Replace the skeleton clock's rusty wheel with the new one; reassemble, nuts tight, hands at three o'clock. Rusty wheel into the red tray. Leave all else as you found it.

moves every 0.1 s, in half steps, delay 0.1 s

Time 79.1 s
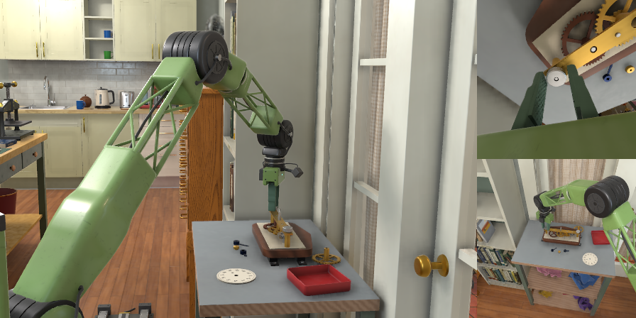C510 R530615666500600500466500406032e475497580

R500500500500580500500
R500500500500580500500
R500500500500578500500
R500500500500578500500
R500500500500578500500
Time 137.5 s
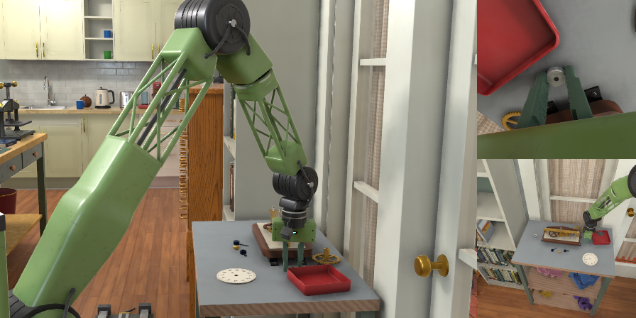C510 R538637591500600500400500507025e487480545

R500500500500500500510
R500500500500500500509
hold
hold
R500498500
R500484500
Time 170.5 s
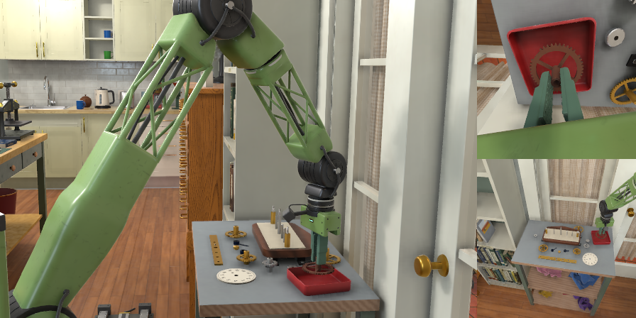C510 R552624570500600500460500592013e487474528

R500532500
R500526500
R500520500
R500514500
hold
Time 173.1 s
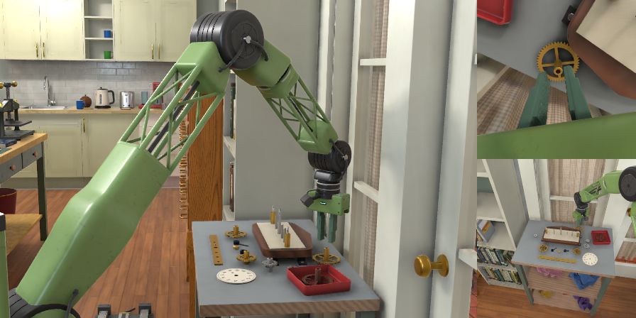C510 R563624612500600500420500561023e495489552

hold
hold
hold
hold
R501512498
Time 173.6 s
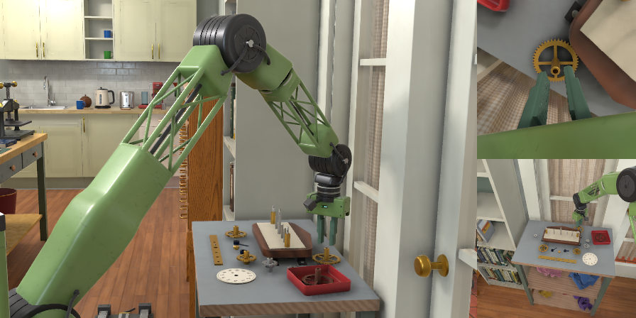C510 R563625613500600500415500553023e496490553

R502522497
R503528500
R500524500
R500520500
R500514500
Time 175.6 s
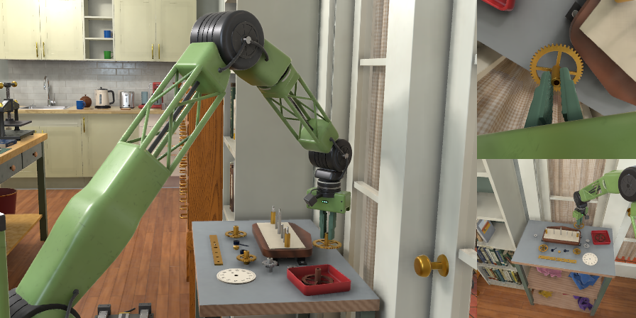C510 R563620613500600500414500552012e494488552

R482412524500476500500
R472414534500476500500
R460422545500476500500
R454436556500476500500
R447448565500476500500
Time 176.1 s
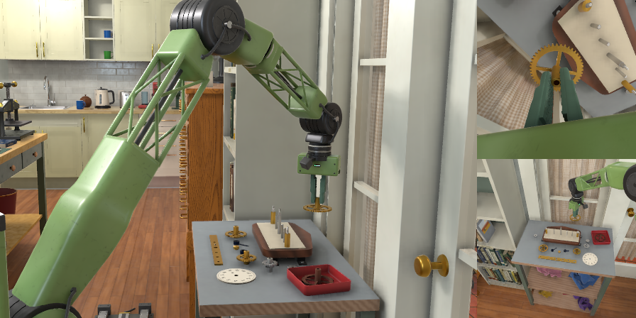C510 R556597622500600500405500531012e484481549

R444460570500476500500
R440476575500474500500
R439492576500474500500
R440512575502476501500
R443532567502476501500
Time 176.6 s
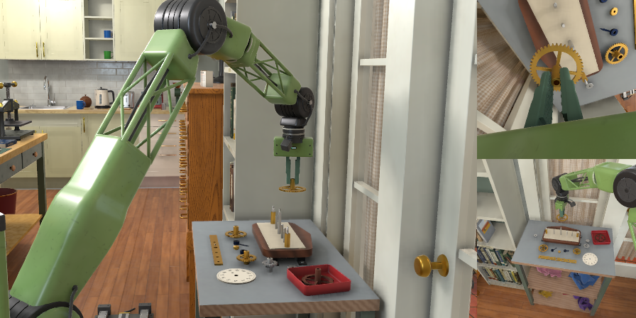C510 R540590642501600500400501507012e474480557

R457554553500476500500
R470568535500478500500
R488566516500486500500
R496552505502494501500
R500538500
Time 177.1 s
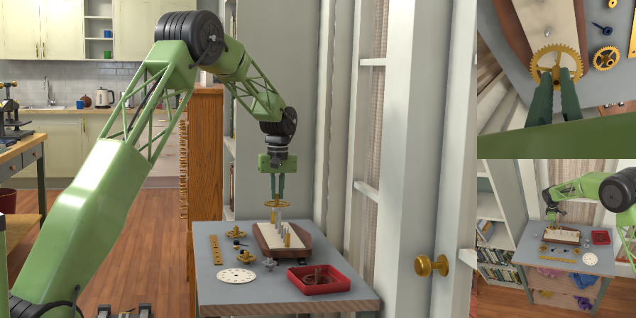C510 R531605652500600500401500489012e473486568

R501522498
R500506500
hold
hold
hold
R500506500498500499500
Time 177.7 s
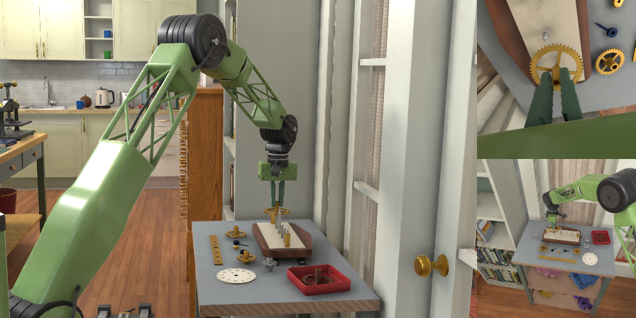C510 R531609652500600500401500489012e474488570

R500514500497500500500
R500514500
R501510498
R498506499
hold
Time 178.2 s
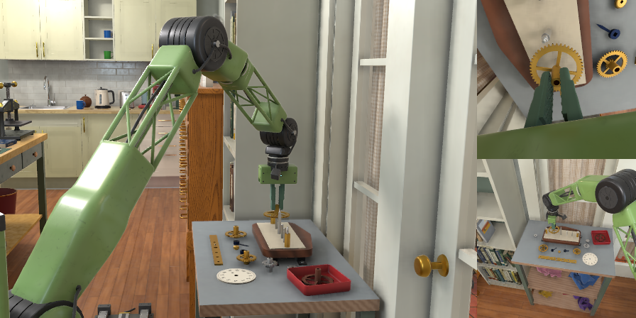C510 R531612652500600499401500489012e475489571

R500500500
hold
R500502500
R500512500
R500526500501500498500
R500534500
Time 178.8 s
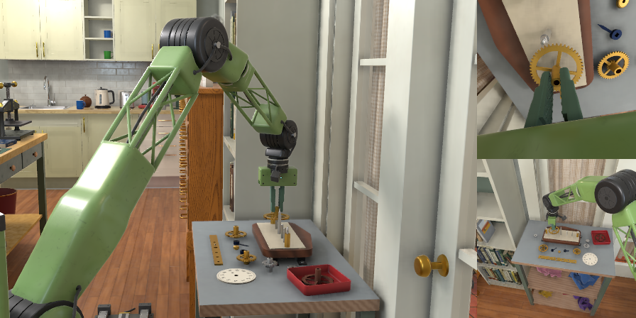C510 R531615652500600499401500489012e475490572

R500534500
R500528500
R500518500
R500510500
R500504500
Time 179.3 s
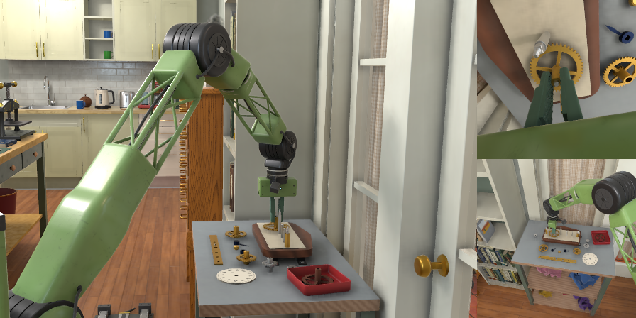C510 R531622652500600500401500489012e477493574

hold
hold
R500502500500500500510
hold
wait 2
R500492500
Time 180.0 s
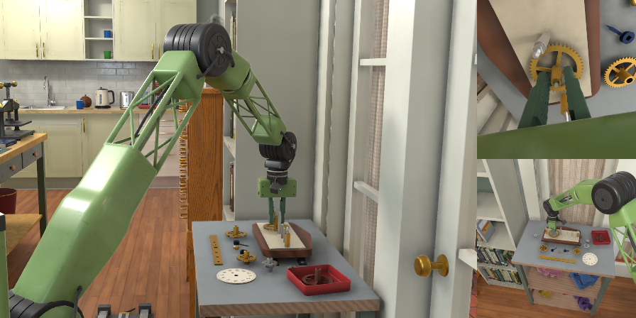C510 R531622652500600500401500489023e477493574

R500480500
R498466499
R497458500
R481458508502500501503
R454464517
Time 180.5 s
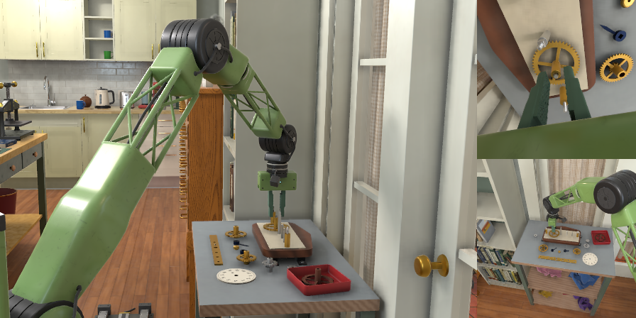C510 R531616652500600500401500489023e475490572

R430480525
R417500529
R413520531
R414538530
R430550525
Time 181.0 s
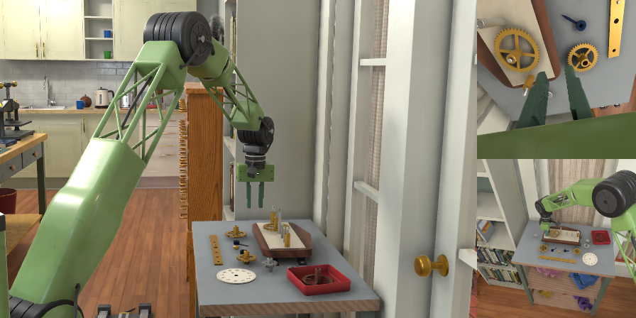C510 R512613659500600500401500489026e465487574

R454554517
R474544510500500500500
R489530504
R497514500
R500504500
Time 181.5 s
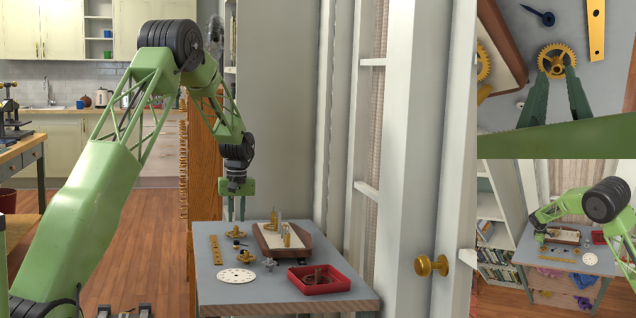C510 R501625663500600500401500489026e461490581

R500500500
hold
hold
R500512500
R500524500
R500528500
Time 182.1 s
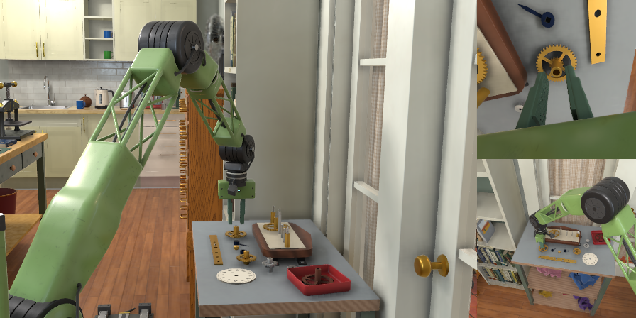C510 R501627663500600500401500489026e461491581

R500524500
R500520500
R500514500
R500506500
hold
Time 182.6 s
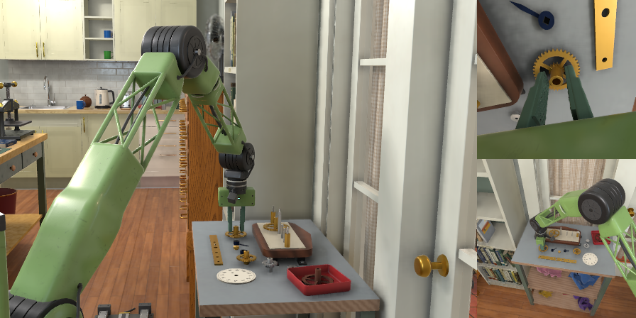C510 R501632663500600500401500489026e462494584

R500500500500500500483
hold
hold
hold
hold
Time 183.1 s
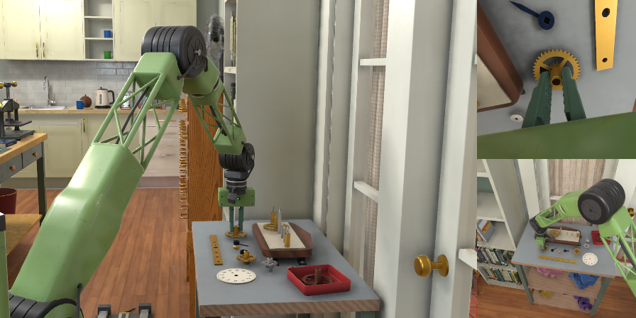C510 R501633663500600500401500489016e462494584

hold
R500498500
R500482500
R502460497
R512432491
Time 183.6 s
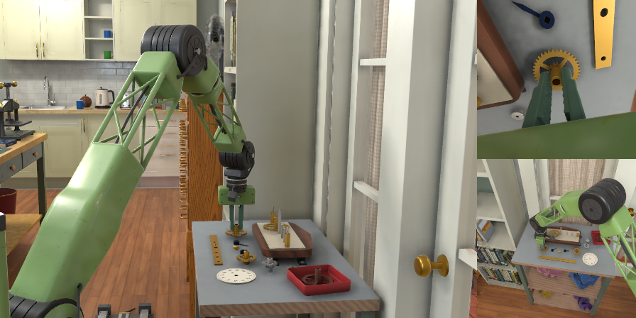C510 R501630663500600500401500489016e462493583

R522414484
R535410474
R548416464
R561426456
R568436451
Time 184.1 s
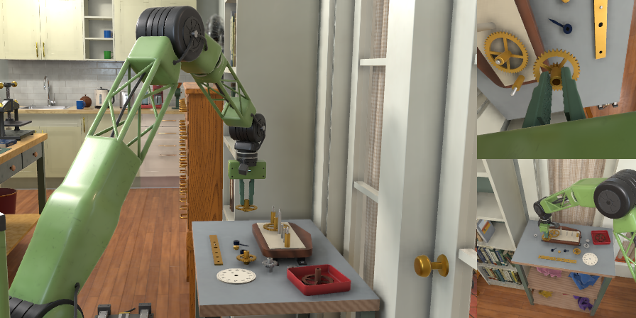C510 R510607656500600500401500489016e462484571

R573452448
R576464445
R570484448
R557504458
R534516476
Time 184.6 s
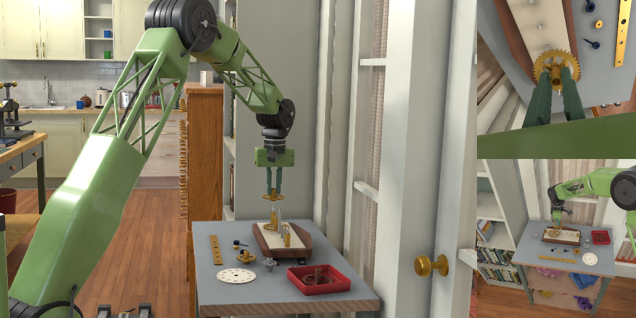C510 R529598642500600500401500489016e469479560

R513516490
hold
R502502501
hold
R500500500
R500502500
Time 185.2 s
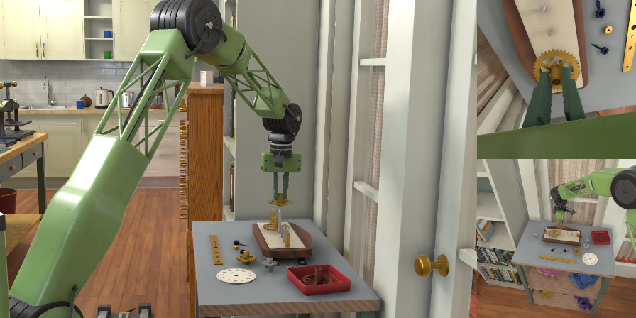C510 R533601640500600500401500489016e472480559

R500508500
R500516500
R500518500
R500518500
R500518500
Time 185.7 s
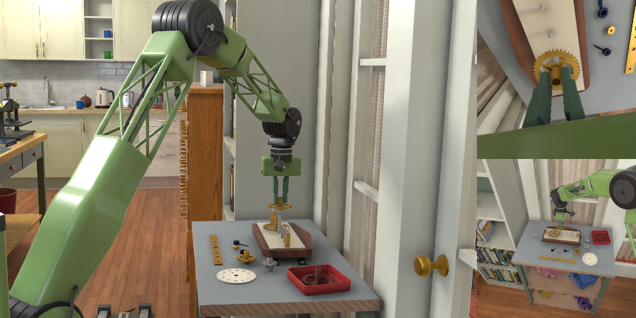C510 R533604640500600500401500489016e473481560

R500518500
R500516500
R500514500
hold
hold
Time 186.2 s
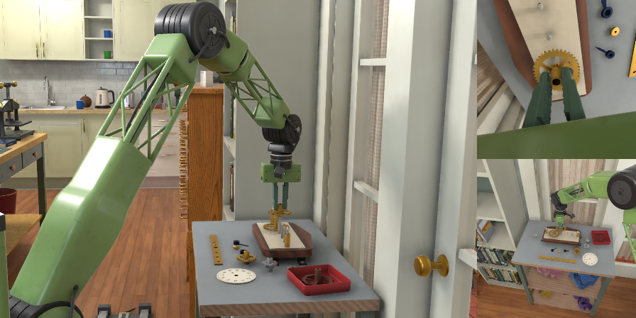C510 R533608640500600500401500489016e474483562

hold
R500514500
R500528500
R500534500
R498534499
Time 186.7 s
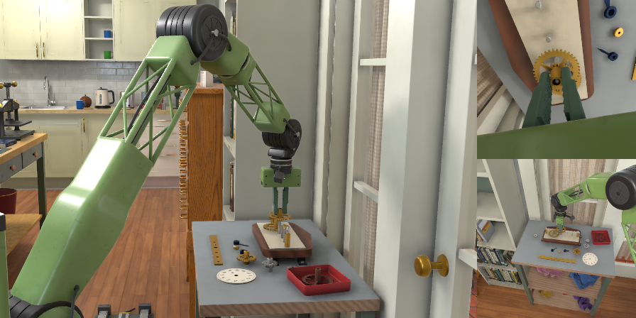C510 R533613640500600500401500489016e475484563

R500536500
R500536500
R500528500
R500518500
hold
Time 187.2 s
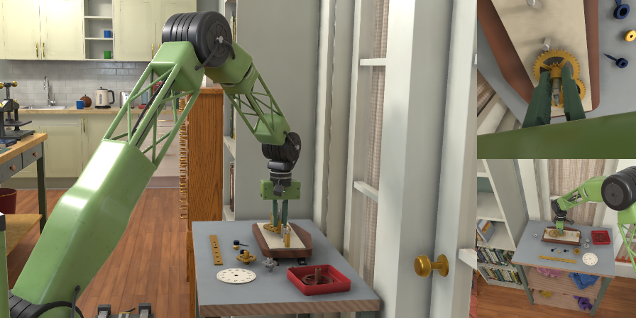C510 R533621640500600500401500489016e477487566

hold
R500502500500500500510
R500502500500500500509
hold
hold
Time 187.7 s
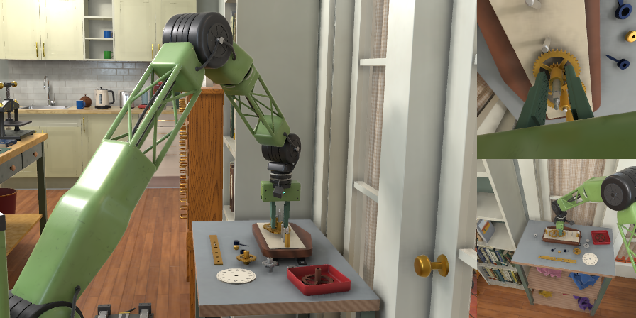C510 R533622640500600500401500489025e478488567

R500496500
R500484500
R500472500
R500464500
R500460500
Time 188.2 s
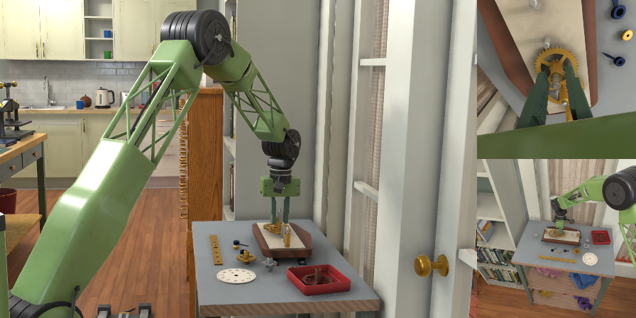C510 R533618640500600500401500489025e477486565

R500458500
R500458500
R496456495
R491454488500500500497
R476464466
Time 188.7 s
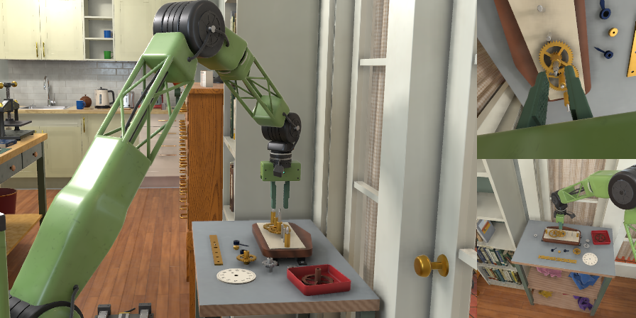C510 R532606639500600500401500489025e473482561

R457476441
R446494423
R445514420
R446532423
R446542426
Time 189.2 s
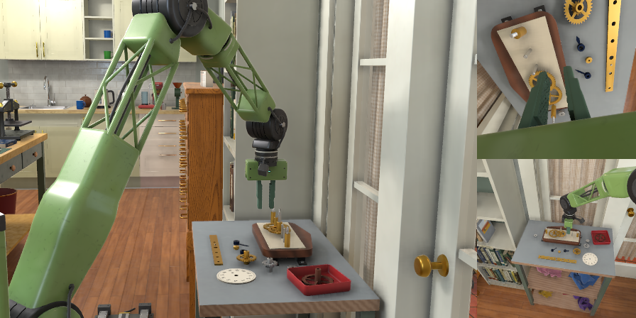C510 R520604621500600501401501489022e464472548

R451556432
R460566441
R472568458
R483562477
R491544488
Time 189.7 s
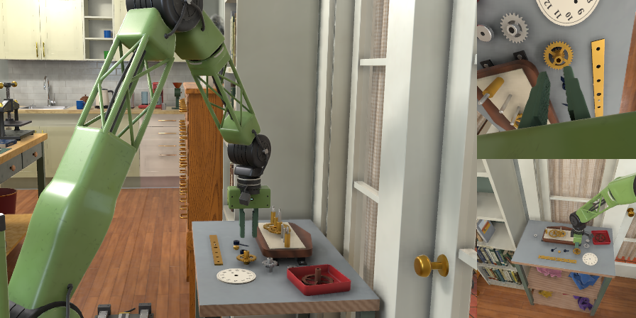C510 R509621606500600500401500489022e462469545

R496524495
hold
hold
hold
hold
R500512500
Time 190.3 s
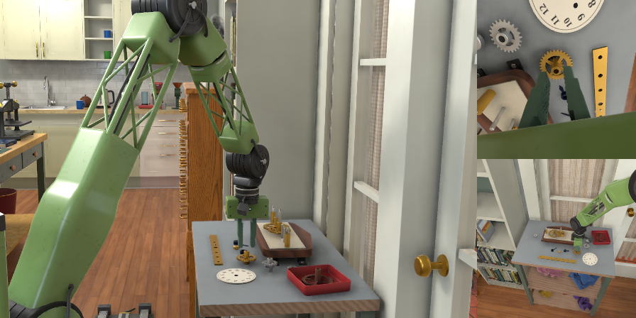C510 R508625605500600500401500489022e464471548

R500522500
R502526501
R500522500
R500518500
R500512500
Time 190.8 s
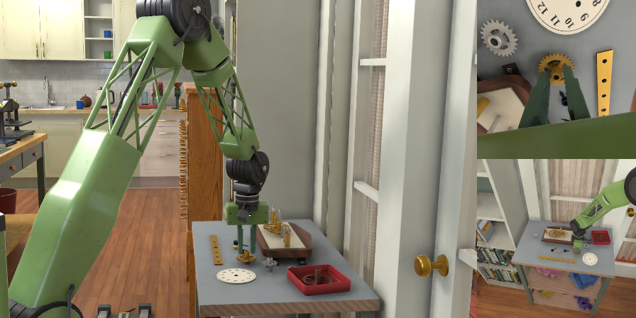C510 R508630605500600500401500489022e466474550

R502506501
hold
R500500500
R500500500500500500485
R500500500
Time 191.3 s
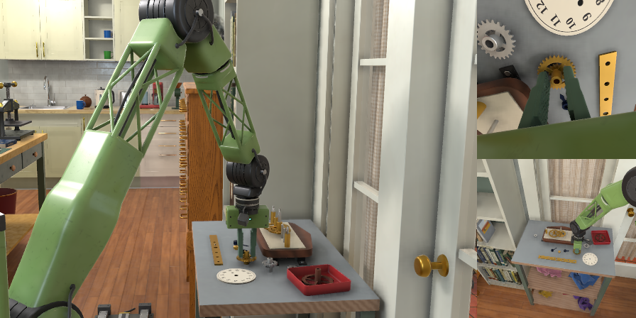C510 R508632605500600500401500489022e467474552

hold
hold
hold
hold
R500490500
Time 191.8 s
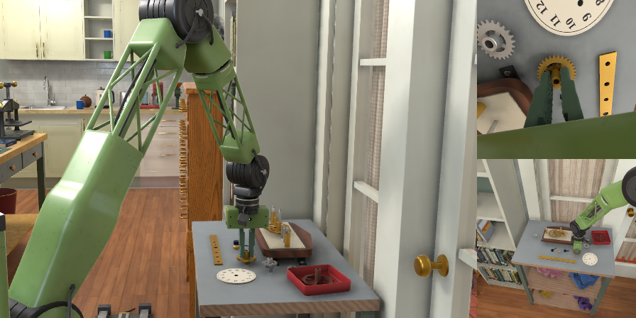C510 R508632605500600500401500489013e467474552

R500474500
R505454504
R510432510
R520422520
R534420531
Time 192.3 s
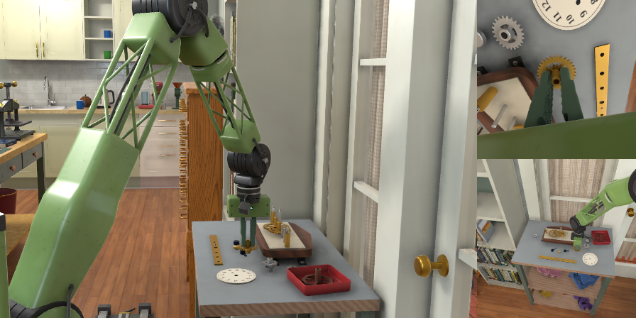C510 R509622606500600500401500489013e464471547

R547434544
R557444551
R563462559
R568480562
R562500558
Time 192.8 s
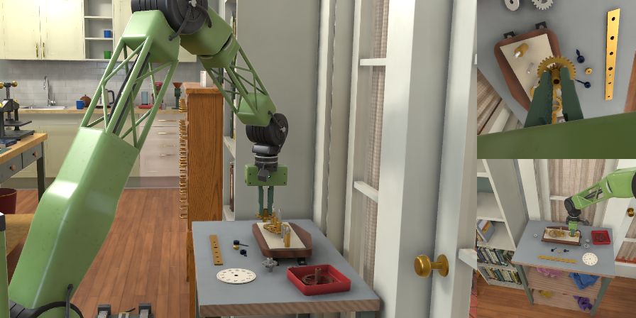C510 R522605618500600500401500489013e465471546

R549516545
R531522529
R515520514
R505510504
R500504500
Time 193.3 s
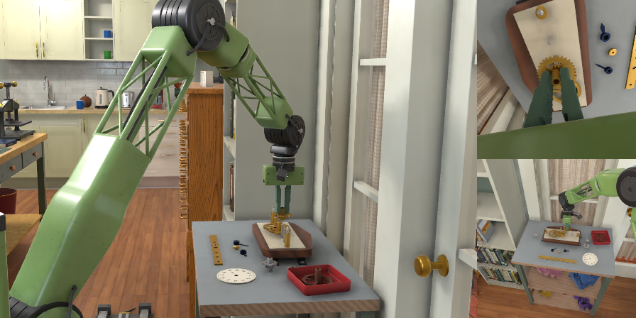C510 R534608629500600500401500489013e474479555

hold
hold
R500500500
R500504500
R500510500498500499500
R500514500
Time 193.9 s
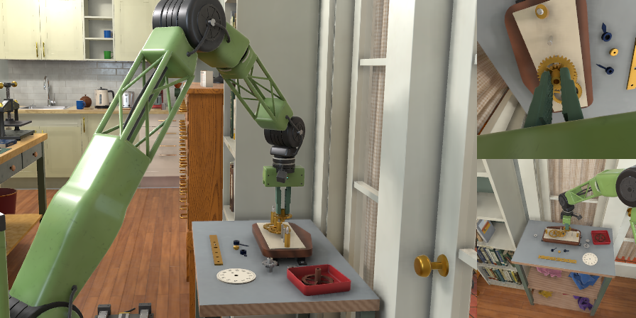C510 R534609629500600500401500489013e474479555

R500512500
R501508498
hold
R500500500
hold
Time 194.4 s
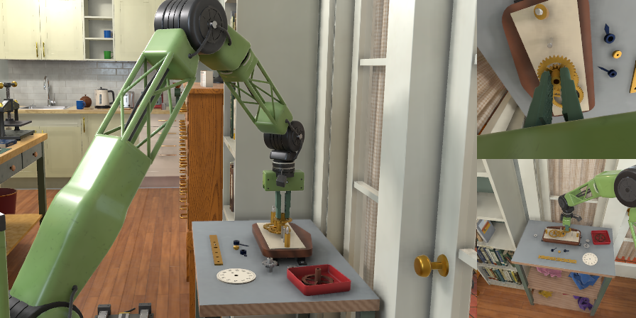C510 R534612629501600499401501489013e475480557

hold
R500514500
R500528500502500501500
R500536500
R500534500
R500528500
